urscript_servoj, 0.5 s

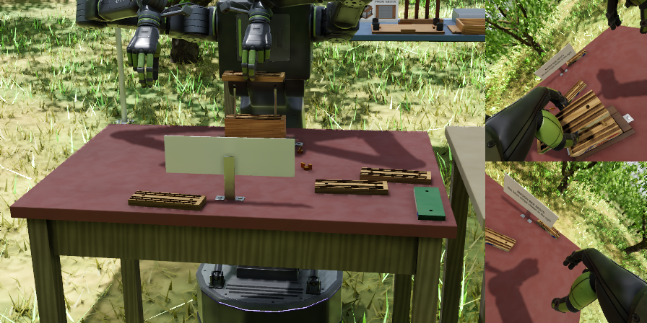R joints 114 72 -94 130 76 -80 59, 418 -263 217, 0 0 -100, 100 0 0, 69, tips 15 5 125, 24 89 126, 6 89 126, -10 40 66, -21 39 60. L joints 116 13 -86 134 84 -97 120, 299 -10 209, -2 -2 -100, -100 0 2, 51, tips 15 -12 124, 24 -77 125, 6 -78 125, -10 -43 56, -22 -42 51. Torso joints 352. Base. Camera 2212 276 616, -93 -15 -32, -16 99 -2
servoj([1.9915, 1.2530, -1.6371, 2.2670, 1.3325, -1.4002, 1.0324]) # right
rq_move(71) # right
set_thumb([0.015, 0.005, 0.125]) # right
set_index([0.024, 0.089, 0.126]) # right
set_middle([0.006, 0.089, 0.126]) # right
set_ring([-0.010, 0.040, 0.066]) # right
set_little([-0.021, 0.039, 0.060]) # right
servoj([2.0209, 0.2300, -1.4965, 2.3301, 1.4593, -1.7009, 2.0984]) # left
rq_move(121) # left
set_thumb([0.015, -0.012, 0.124]) # left
set_index([0.024, -0.077, 0.125]) # left
set_middle([0.006, -0.078, 0.125]) # left
set_ring([-0.010, -0.043, 0.056]) # left
set_little([-0.022, -0.042, 0.051]) # left
set_torso([0.352])
set_base([0.000, 0.000, 0.0000])

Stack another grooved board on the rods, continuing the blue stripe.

servoj([1.9892, 1.2525, -1.6387, 2.2674, 1.3288, -1.3981, 1.0338]) # right
rq_move(70) # right
set_thumb([0.015, 0.004, 0.125]) # right
set_index([0.023, 0.089, 0.126]) # right
set_middle([0.006, 0.090, 0.126]) # right
set_ring([-0.010, 0.040, 0.065]) # right
servoj([2.0219, 0.1961, -1.5455, 2.3891, 1.4345, -1.6759, 2.1972]) # left
rq_move(160) # left
set_thumb([0.016, -0.034, 0.121]) # left
set_index([0.023, -0.066, 0.124]) # left
set_middle([0.006, -0.067, 0.123]) # left
set_little([-0.021, -0.041, 0.052]) # left
set_torso([0.354])
set_base([0.000, 0.000, 0.0002])
